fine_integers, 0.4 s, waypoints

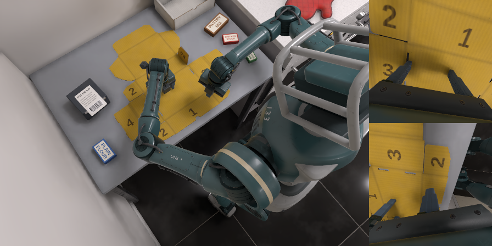R 369 -11 59, 8 8 -99, -97 -24 -10, 0. L 518 117 15, 1 0 -100, -9 -100 0, 92. Base. Camera 61 410 1121, 25 -23 -94, -67 -74 1
36868,-1102,5858,-23849,18634,-237,0,51795,11665,1479,31380,-1437,130,9166,0,0,0

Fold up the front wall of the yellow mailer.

32049,-834,4524,-21690,22436,-58,0,51438,11977,-322,31390,-1480,-105,9200,-18,-1,0
